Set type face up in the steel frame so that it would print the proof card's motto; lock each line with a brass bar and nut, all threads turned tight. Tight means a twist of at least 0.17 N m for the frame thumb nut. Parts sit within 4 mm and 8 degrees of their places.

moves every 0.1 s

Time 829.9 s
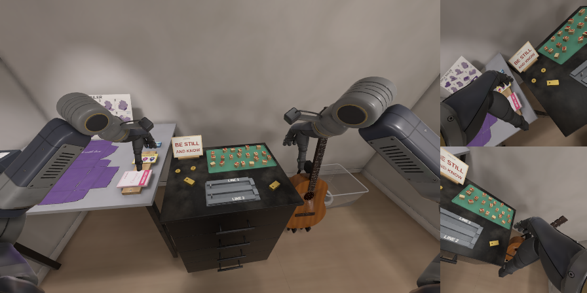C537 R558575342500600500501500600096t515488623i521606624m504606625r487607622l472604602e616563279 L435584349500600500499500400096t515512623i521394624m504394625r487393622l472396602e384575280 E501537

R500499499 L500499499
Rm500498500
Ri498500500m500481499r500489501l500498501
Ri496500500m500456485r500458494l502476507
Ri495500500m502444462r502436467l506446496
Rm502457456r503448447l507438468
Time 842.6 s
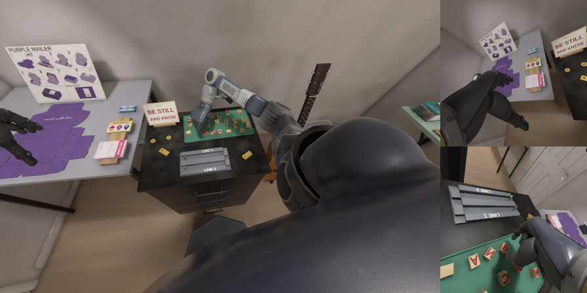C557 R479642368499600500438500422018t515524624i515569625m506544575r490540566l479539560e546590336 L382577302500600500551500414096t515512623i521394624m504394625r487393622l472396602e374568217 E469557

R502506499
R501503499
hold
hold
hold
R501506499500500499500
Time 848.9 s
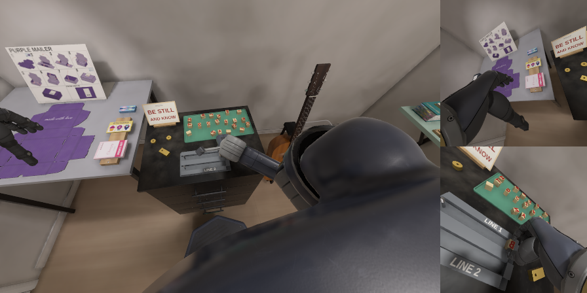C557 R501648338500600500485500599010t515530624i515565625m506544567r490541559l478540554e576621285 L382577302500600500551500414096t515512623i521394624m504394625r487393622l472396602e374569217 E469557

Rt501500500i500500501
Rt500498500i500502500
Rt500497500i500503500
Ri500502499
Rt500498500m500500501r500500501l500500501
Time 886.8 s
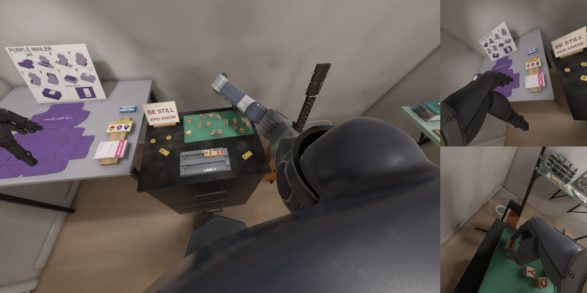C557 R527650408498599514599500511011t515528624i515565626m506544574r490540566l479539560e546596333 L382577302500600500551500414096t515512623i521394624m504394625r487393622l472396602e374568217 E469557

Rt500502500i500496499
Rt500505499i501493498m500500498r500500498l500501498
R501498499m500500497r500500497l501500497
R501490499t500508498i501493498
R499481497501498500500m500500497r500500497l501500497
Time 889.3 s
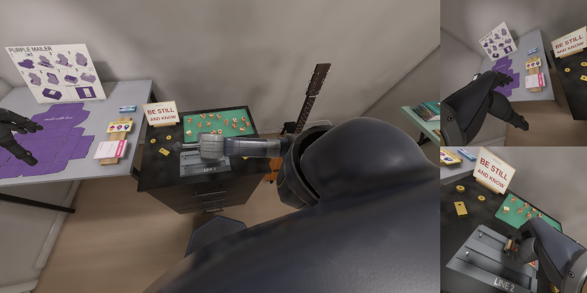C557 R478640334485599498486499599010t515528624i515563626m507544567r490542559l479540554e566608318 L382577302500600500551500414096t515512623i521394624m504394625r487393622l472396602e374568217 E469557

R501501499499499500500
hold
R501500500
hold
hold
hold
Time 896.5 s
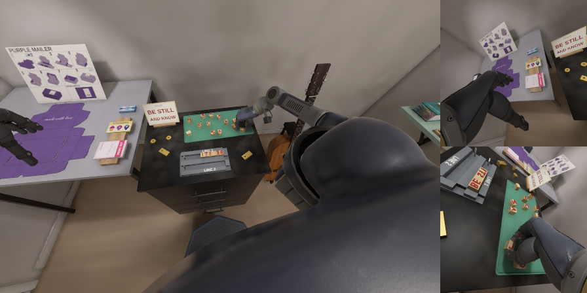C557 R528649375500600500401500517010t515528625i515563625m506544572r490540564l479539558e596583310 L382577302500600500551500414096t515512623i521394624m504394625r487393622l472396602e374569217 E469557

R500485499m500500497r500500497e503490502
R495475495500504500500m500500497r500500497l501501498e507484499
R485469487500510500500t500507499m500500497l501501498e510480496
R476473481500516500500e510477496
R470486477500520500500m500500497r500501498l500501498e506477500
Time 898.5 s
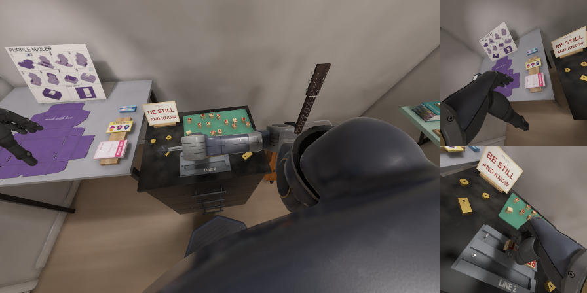C557 R473640334500600500486500599010t515528625i515563626m507544566r490541559l479541554e552605326 L382577302500600500551500414096t515512623i521394624m504394625r487393622l472396602e374568217 E469557

R501501500
hold
hold
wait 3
R502500500
hold
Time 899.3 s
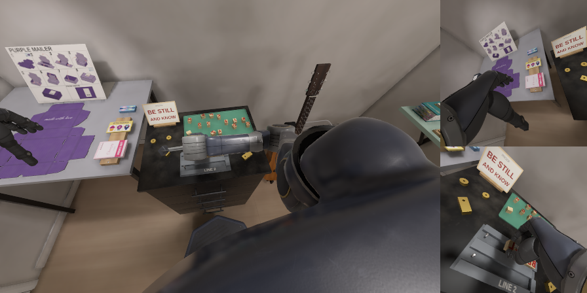C557 R474640334501600500486500599010t515528625i515563626m507544566r490541559l479541554e552605326 L382577302500600500551500414096t515512623i521394624m504394625r487393622l472396602e374568217 E469557

hold
hold
R501505500500502501500
R502511501500503501500t502507498i501494499
R502513501500502500500
R502512500
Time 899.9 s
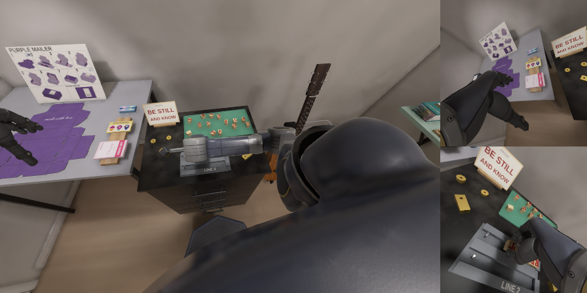C557 R474644334500600500488500599010t516529624i515564626m507544566r490541559l479541554e553606325 L382577302500600500551500414096t515512623i521394624m504394625r487393622l472396602e374568217 E469557

R502510499e502500500
R502507500
R502504500
R502502500
R502500500
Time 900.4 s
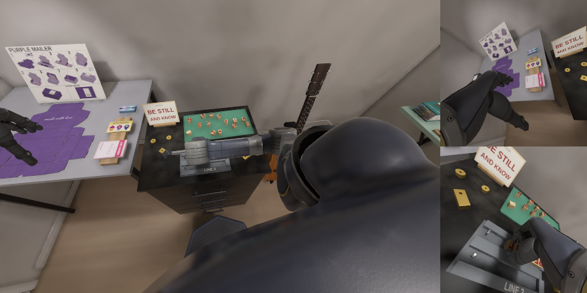C557 R475648335500600500488500599010t516529624i515563626m507544566r490541559l479541554e554606324 L382576302500600500551500414096t515512623i521394624m504394625r487393622l472396602e374568217 E469557

hold
hold
Rt500507498
Rt499505499i500495499
Rt500502500i500498500
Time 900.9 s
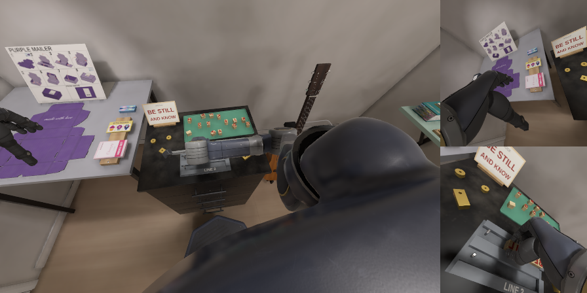C557 R475648335500600500488500599010t515528624i515564626m507544566r490541559l479541554e554606324 L382577302500600500551500414096t515512623i521394624m504394625r487393622l472396602e374568217 E469557

Rt500499500i500501500
Rt501498500i500502500
Rt501497500i500503500
R501500499t501496500i500504500
Rt500496500i500505499m500499503r500500502l500499502
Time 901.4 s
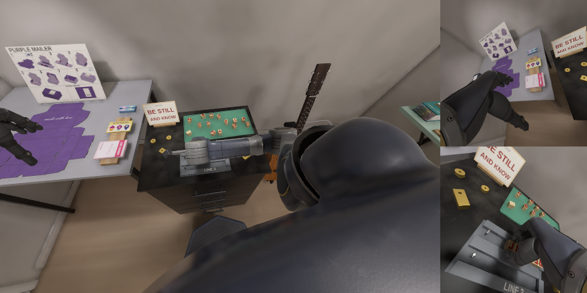C557 R475648335500600500488500599016t516524625i515567626m507544566r490541559l479541554e554606324 L382577302500600500551500414096t515512623i521394624m504394625r487393622l472396602e374568217 E469557

Rt499499500m500498504r500499505l500499504
Rm500498504l500499504
Rm500501505r500499504l501499503
R501498499i500499500r500500502l500500502
R501491499r500500502
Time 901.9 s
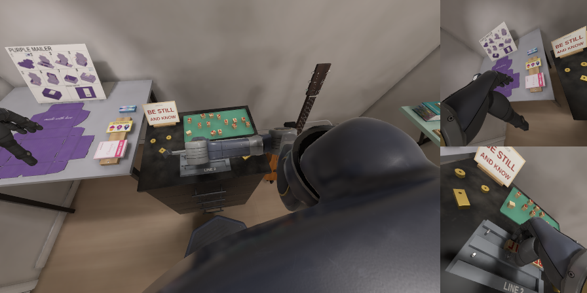C557 R475647334500600500488500599018t515524625i515570625m507543573r490540565l479539559e554606324 L382577302500600500551500414096t515512623i521394624m504394625r487393622l472396602e374568217 E469557

R501482502500499500500m499501502l500500501
R503477512500491499500
R505476523500482498500
R507484534500473498500e535470509
R508494542501468498500e541467505
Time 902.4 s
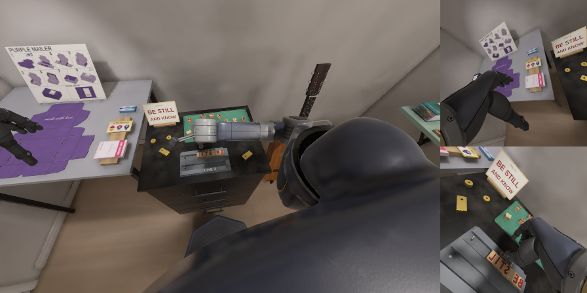C557 R477637346503600501458501591018t515524625i515570625m506544574r490540566l478539559e563597328 L382577302500600500551500414096t515512623i521394624m504394625r487393622l472396602e374568217 E469557

R510500545501466498500e538468501
R510501544502465498500e530468501
R509501542502467499500e520467504
R508502540502469499500e510464509
R508502538502471500500
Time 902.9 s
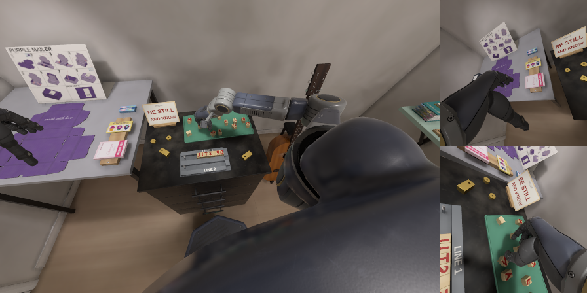C557 R481638370505600507413501549018t515524625i515570625m506544574r490540566l478539559e576579331 L382577302500600500551500414096t515512623i521394624m504394625r487393622l472396602e374568217 E469557

R508501536502473500500
R507501535503474500500
R507501534503473500500
R507503534503472500500
R507504534503472500500
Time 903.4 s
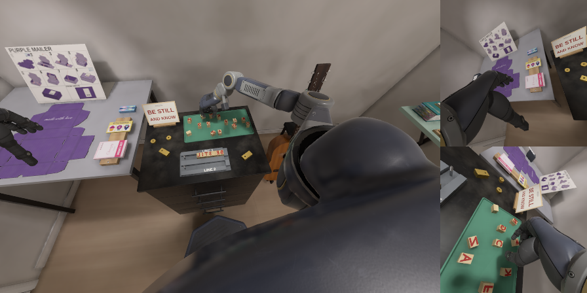C557 R485640390500599512400500501018t515524625i515570625m506544574r490540566l478539559e569579334 L382577302500600500551500414096t515512623i521394624m504394625r487393622l472396602e374568217 E469557

R507506532502473500500
R506507526502479501500
R504507516502486501500
R503506508502493500500
R502504503
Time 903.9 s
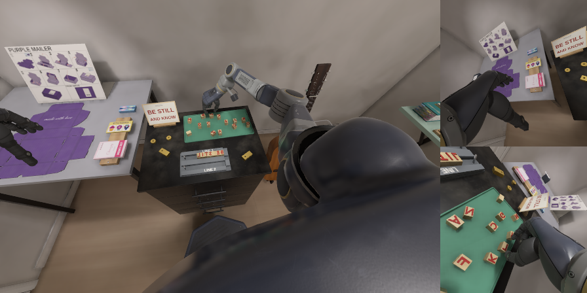C557 R487643400495599514404499472018t515524625i515570625m506544574r490540566l478539559e553581339 L382577302500600500551500414096t515512623i521394624m504394625r487393622l472396602e374568217 E469557

hold
hold
R501500499500499500500
hold
hold
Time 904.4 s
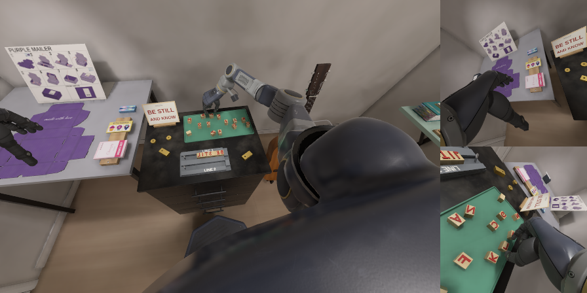C557 R487644400495599514404500471018t515524625i515570625m506544574r490540566l478539559e552581339 L382577302500600500551500414096t515512623i521394624m504394625r487393622l472396602e374568217 E469557

hold
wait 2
R501505499
R501512499
R500514498
R501511498e494501502
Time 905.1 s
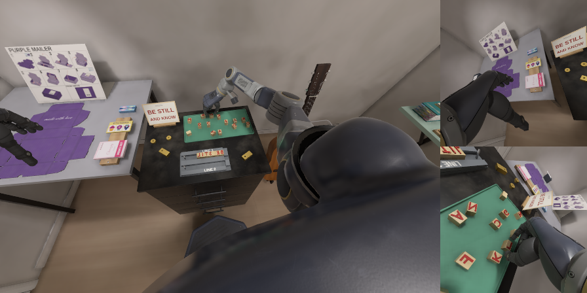C557 R487648400495599514404500472018t515524625i515570625m506544574r490540566l478539559e551583339 L382577302500600500551500414096t515512623i521394624m504394625r487393622l472396602e374568217 E469557

R501506499e495499501
hold
R500499498
hold
hold
